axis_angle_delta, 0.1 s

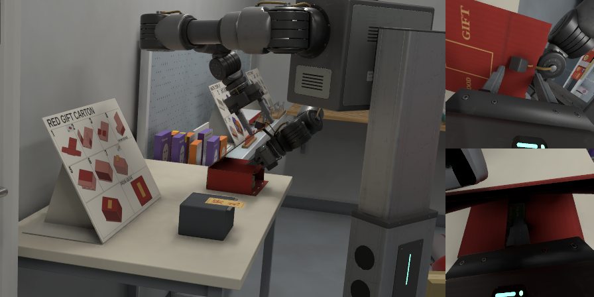R 402 73 42, 54 54 -64, 71 -70 0, 0. L 363 41 194, -44 -38 -82, -65 -50 58, 61. Base. Camera -1063 1398 506, 75 -64 -20, -64 -77 7

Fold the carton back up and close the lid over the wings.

right position: -3.9 -4.1 0.1; rotation: 0.00 0.00 1.00 11.7; gripper: 0.0
left position: -1.0 -0.7 -1.3; rotation: 0.58 -0.81 0.02 2.6; gripper: 6.6
base: 0.0 0.0 0.0
